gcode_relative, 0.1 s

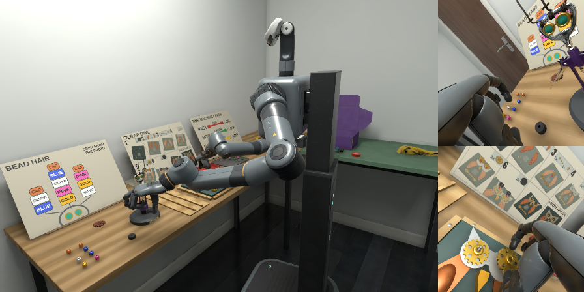R 453 67 853, 1 -3 -100, 96 -29 1, 23, tips 17 20 108, 26 73 109, 6 45 63, -14 43 57. L 398 571 906, 26 27 -93, -69 -62 -37, 29, tips 17 -15 108, 27 -77 109, 6 -44 75, -13 -40 66. Base. Camera -272 1169 1378, 47 -84 -28, -88 -48 -4

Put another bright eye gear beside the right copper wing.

T1 G91 G1 X0.0 Y0.0 Z0.0 A0.0 B0.0 C0.0 S7.6
T2 G91 G1 X0.0 Y0.0 Z0.0 A0.0 B0.0 C0.0 S28.8
